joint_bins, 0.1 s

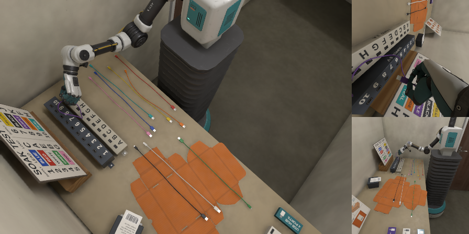R joints 27 11 85 47 -66 -113, 642 -223 988, 81 -9 -58, 3 99 -11, 0, tips 17 36 107, 19 50 108, 7 45 64, -10 42 57, -22 41 52. Torso joints 458. Base. Camera 737 414 2041, -36 -21 -91, -69 72 11

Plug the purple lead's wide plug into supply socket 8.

137 126 108 130 135 117 0 128 128 128 128 128 128 128 128 128 128 128 128 128 128 128 128 128 128 128
